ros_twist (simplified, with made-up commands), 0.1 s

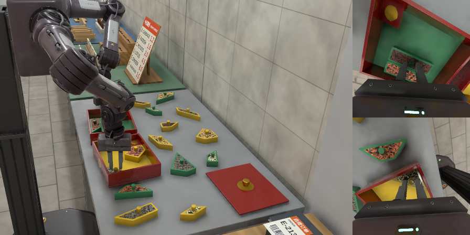R 240 -309 65, 0 0 -100, -97 25 0, 22. L 266 74 65, 0 0 -100, 28 -96 0, 22. Base. Camera 62 -1381 795, 31 84 -44, 94 -33 4

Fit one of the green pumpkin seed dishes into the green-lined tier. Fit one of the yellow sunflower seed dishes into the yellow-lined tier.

right_twist: {linear: {x: 0.008, y: -0.041, z: 0.111}, angular: {x: 0.02, y: 0.01, z: 0.01}}
right_gripper: {position: 0.036}
left_twist: {linear: {x: 0.047, y: 0.025, z: 0.107}, angular: {x: 0.00, y: 0.00, z: 0.10}}
left_gripper: {position: 0.036}
cmd_vel: {linear: {x: 0.000, y: 0.000}, angular: {z: 0.00}}
